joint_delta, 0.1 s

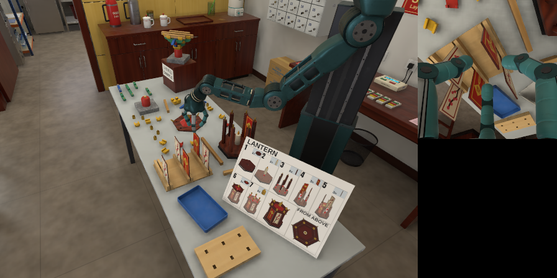R joints 70 31 70 -14 -63 -158, 237 -515 207, 0 0 -100, 0 100 0, 46, tips 0 -32 153, 27 16 152, -27 16 152. Torso joints 842. Base. Camera 1018 44 896, -67 -41 -62, -54 84 2

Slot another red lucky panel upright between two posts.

R504492486504523496491t500506500i496498500m504498500 B500500500
